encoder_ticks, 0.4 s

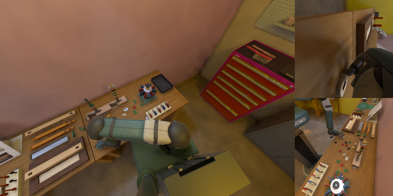R joints -65 85 99 -59 -59, 303 475 2, 67 22 -71, -31 95 0, 30, tips 16 16 107, 16 78 107, 6 44 71. Torso joints 780. Base. Camera 5 150 978, 50 -18 -84, -33 -94 0
1306,3014,3169,1378,1381,30,16,16,107,16,78,107,6,44,71,780,0,0,2048

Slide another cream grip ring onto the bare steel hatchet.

1308,2999,3172,1416,1423,30,16,16,107,16,78,107,6,44,74,780,0,0,2048
